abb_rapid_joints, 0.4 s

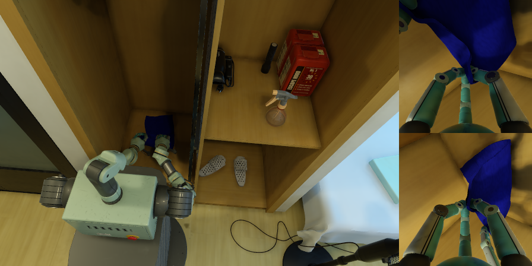R joints 22 6 -41 73 -10 -48 -55, 627 -57 576, 84 8 -54, -34 84 -41, 0, tips 0 -5 147, 9 8 149, -6 2 147. L joints 20 6 -36 65 134 27 -126, 636 75 560, 90 -14 -41, -40 8 -91, 0, tips 0 9 148, 3 -6 147, -6 -3 148. Torso joints 251. Camera -264 -253 2003, 55 -2 -83, 6 -100 6
T_ROB_R: MoveAbsJ [22.1,5.5,-40.8,73.5,-10.4,-48.5,-55.4], vmax, fine, tool0;
T_ROB_R: g_MoveTo 0.0;
T_ROB_R: Set_thumb [0.0,-4.7,146.6];
T_ROB_R: Set_index [8.5,7.5,148.9];
T_ROB_R: Set_middle [-6.2,2.3,146.8];
T_ROB_L: MoveAbsJ [19.7,5.8,-36.5,65.3,133.7,27.5,-125.6], vmax, fine, tool0;
T_ROB_L: g_MoveTo 0.0;
T_ROB_L: Set_thumb [0.0,9.3,147.9];
T_ROB_L: Set_index [3.3,-5.6,147.1];
T_ROB_L: Set_middle [-6.4,-3.1,147.7];
Set_torso [250.8];

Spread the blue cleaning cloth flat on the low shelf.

T_ROB_R: MoveAbsJ [22.5,5.3,-40.8,72.6,-10.5,-48.0,-55.4], vmax, fine, tool0;
T_ROB_R: g_MoveTo 45.2;
T_ROB_R: Set_thumb [0.0,24.7,124.5];
T_ROB_R: Set_index [-29.3,-16.8,111.4];
T_ROB_R: Set_middle [28.9,-16.3,113.1];
T_ROB_L: MoveAbsJ [19.8,5.8,-36.5,65.3,133.8,27.5,-125.6], vmax, fine, tool0;
T_ROB_L: g_MoveTo 46.1;
T_ROB_L: Set_thumb [0.0,-23.2,124.6];
T_ROB_L: Set_index [-29.9,17.7,111.6];
T_ROB_L: Set_middle [30.5,17.7,111.7];
